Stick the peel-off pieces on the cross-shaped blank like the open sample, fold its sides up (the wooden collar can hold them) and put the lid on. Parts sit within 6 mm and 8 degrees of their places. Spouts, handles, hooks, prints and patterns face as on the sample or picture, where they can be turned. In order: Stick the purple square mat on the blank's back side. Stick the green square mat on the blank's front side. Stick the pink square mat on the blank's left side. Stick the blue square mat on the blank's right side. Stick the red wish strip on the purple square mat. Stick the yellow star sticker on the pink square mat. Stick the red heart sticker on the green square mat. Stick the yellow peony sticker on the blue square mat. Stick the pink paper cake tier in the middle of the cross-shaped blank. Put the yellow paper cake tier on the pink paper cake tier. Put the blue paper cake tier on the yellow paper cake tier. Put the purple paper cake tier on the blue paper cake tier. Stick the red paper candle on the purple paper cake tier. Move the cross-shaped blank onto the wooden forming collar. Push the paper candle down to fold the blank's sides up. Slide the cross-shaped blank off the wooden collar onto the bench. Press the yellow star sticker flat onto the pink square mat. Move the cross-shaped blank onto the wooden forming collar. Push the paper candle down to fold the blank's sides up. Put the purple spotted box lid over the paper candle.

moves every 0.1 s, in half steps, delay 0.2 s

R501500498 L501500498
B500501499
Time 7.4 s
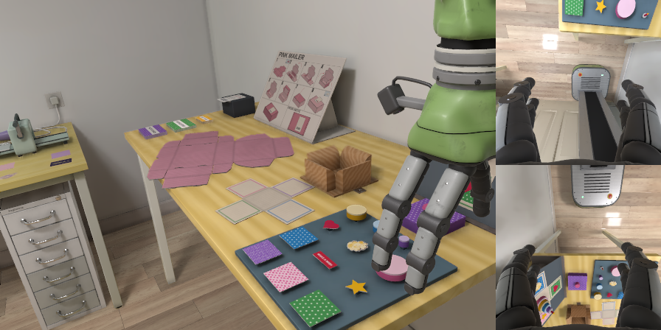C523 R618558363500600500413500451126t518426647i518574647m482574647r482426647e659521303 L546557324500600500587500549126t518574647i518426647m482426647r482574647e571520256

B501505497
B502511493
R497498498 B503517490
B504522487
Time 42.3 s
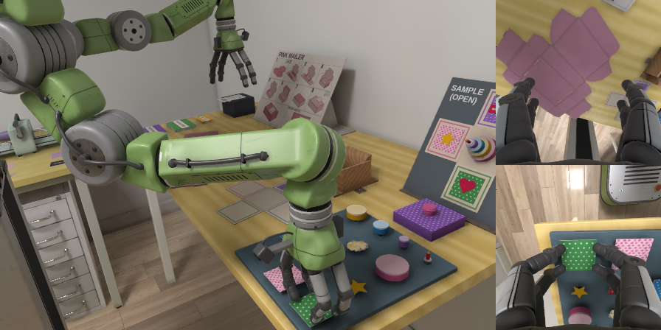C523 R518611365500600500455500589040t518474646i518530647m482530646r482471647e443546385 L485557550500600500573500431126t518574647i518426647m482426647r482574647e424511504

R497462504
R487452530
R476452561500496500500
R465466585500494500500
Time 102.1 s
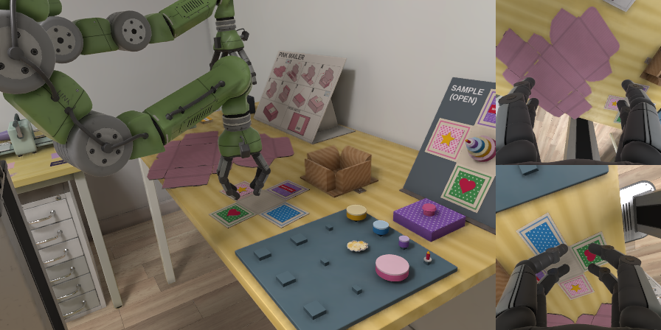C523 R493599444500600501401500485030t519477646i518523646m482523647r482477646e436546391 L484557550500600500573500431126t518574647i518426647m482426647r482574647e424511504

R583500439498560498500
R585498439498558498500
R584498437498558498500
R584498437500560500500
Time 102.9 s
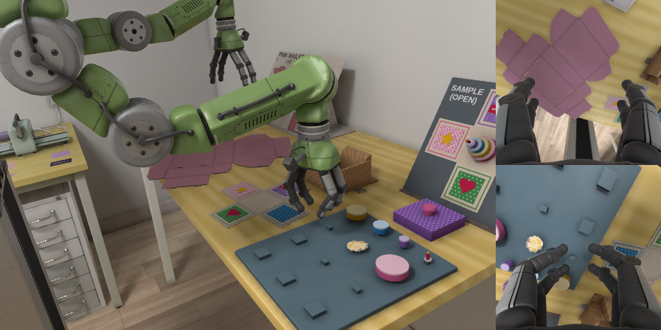C523 R531599416499600500430499571030t519477646i518523646m482523647r482477646e459543395 L485557550500600500573500431126t518574647i518426647m482426647r482574647e424511504

R560508455498544498500
R542516467500534498500
R521520483500520498500
R505518495
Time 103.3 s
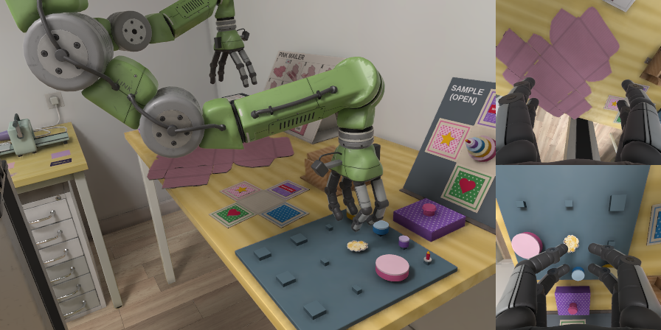C523 R545601407499600500457500590030t519477646i518523646m482523647r482477646e469541394 L485557550500600500573500431126t518574647i518426647m482426647r482574647e424511504

R498512500
hold
hold
hold
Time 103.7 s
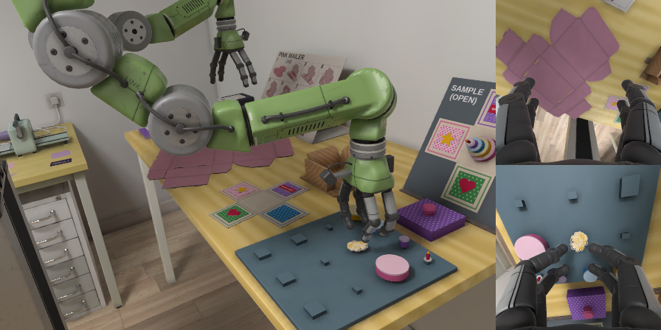C523 R548605404500600500465500594030t519477646i518523646m482523647r482477646e471540393 L485557550500600500573500431126t518574647i518426647m482426647r482574647e424511504

hold
hold
R496498499
R496498501
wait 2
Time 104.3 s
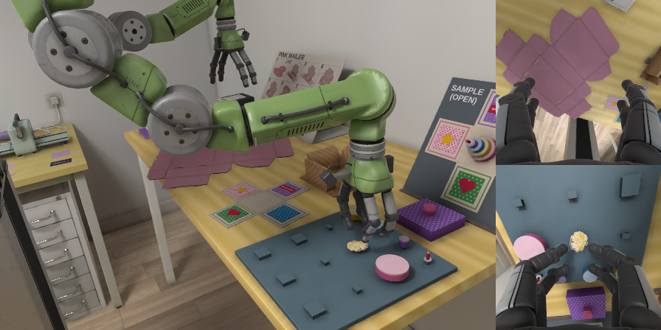C523 R548605404500600500465500594030t519477646i518523646m482523647r482477646e471540393 L485557550500600500573500431126t518574647i518426647m482426647r482574647e424511504

hold
R498510500
R498520502500502500500
R498522502
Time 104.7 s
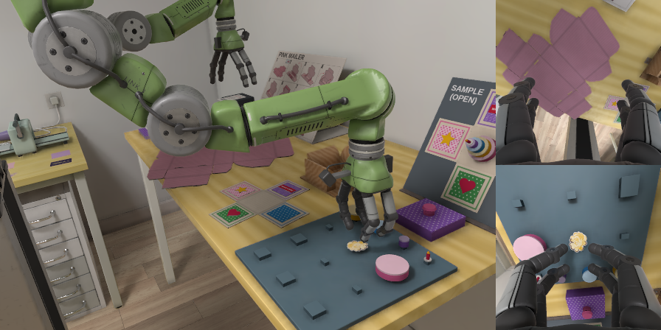C523 R548606405500600500465500594030t519477646i518523646m482523647r482477646e471541393 L485557550500600500573500431126t518574647i518426647m482426647r482574647e424511504

R500518500
R498514500
R498508500
R496504499
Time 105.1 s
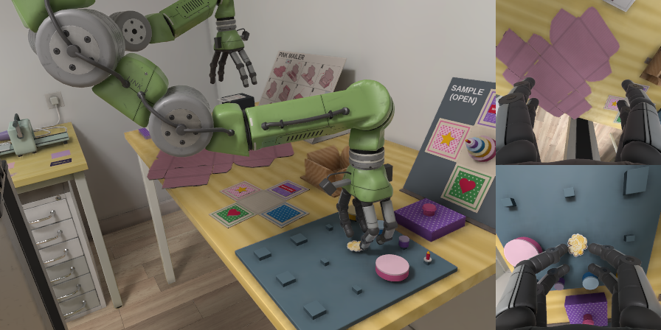C523 R548610405500600500466500594030t519477646i518523646m482523647r482477646e471541394 L485557550500600500573500431126t518574647i518426647m482426647r482574647e424511504

R496502499
hold
hold
Rt500502500i500498500m500497500r500502500
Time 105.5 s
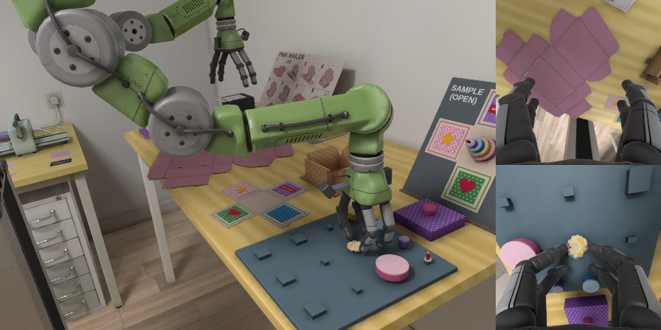C523 R548611405500600500466500594030t519477646i518523646m482523647r482477646e471541394 L485557550500600500573500431126t518574647i518426647m482426647r482574647e424511504

Rt500504500i500496500m500495500r500505500
Rt500504500m500495500
Rt500504500i500496500m500495500r500505500
Rt500504500i500496500m500495500r500505500
Rt500504500i500496500
Rt500501500i500498500m500499500r500501500
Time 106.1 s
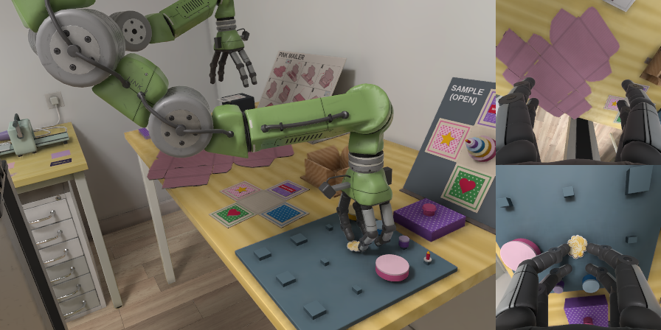C523 R548611405500600500466500594021t519482646i518519646m482518647r482483646e471541394 L485557550500600500573500431126t518574647i518426647m482426647r482574647e424511504

R498500500t500503499i500496499m500495498r500504499
Rt500506498i500492497m500491497r500508497
Rm500492497
hold
